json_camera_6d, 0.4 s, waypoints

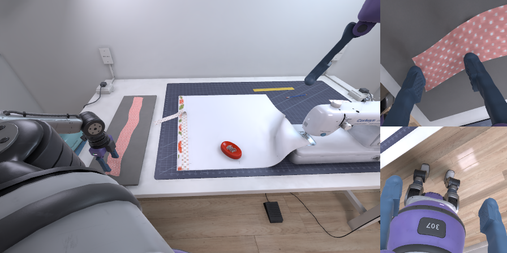R 255 -60 256, 0 75 67, 73 45 -51, 100. L -332 148 688, 0 74 67, 13 -66 74, 53. Camera 613, 0 -75 -67
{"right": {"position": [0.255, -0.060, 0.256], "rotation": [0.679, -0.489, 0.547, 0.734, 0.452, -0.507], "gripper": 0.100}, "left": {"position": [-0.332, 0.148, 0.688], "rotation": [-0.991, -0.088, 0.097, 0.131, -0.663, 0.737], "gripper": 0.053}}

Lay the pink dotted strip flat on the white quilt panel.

{"right": {"position": [0.255, -0.060, 0.256], "rotation": [0.679, -0.489, 0.547, 0.734, 0.452, -0.507], "gripper": 0.100}, "left": {"position": [-0.320, 0.159, 0.693], "rotation": [-0.988, -0.105, 0.117, 0.157, -0.655, 0.739], "gripper": 0.033}}
